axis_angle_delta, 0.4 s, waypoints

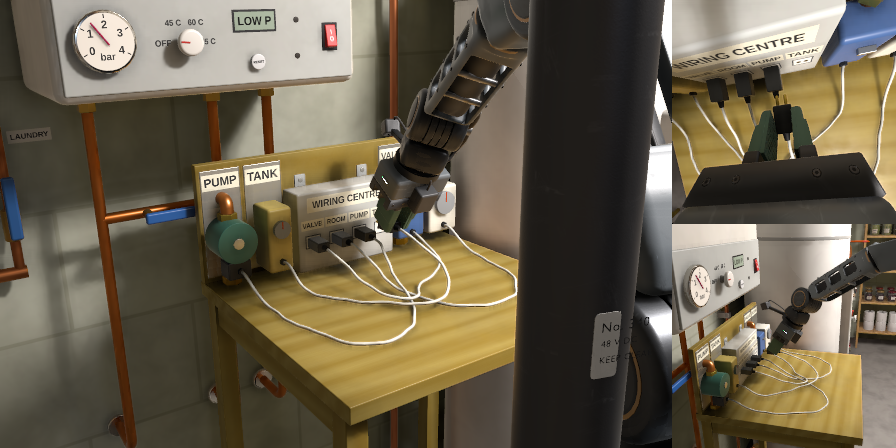R 610 52 92, 51 17 -84, 31 -95 -1, 20. Camera -315 355 383, 93 -21 -30, -23 -97 -3

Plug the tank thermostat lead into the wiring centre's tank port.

position: 3.4 -2.5 -1.9; rotation: -0.07 -0.09 0.99 0.5; gripper: 0.0
